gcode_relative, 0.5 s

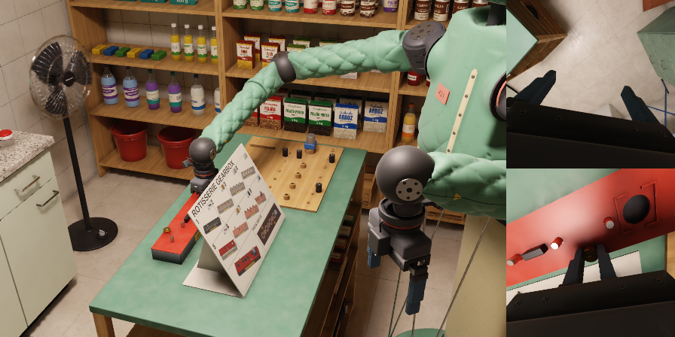R 780 -384 60, 0 -1 -100, -72 -70 0, 22. L 694 581 486, 0 0 -100, 0 100 0, 110. Base. Camera 1138 1199 1135, -27 -82 -50, -94 33 -3

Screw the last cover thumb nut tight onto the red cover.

T1 G91 G1 X-0.1 Y-0.3 Z-0.1 A0.2 B-0.3 C-58.3 S0.3
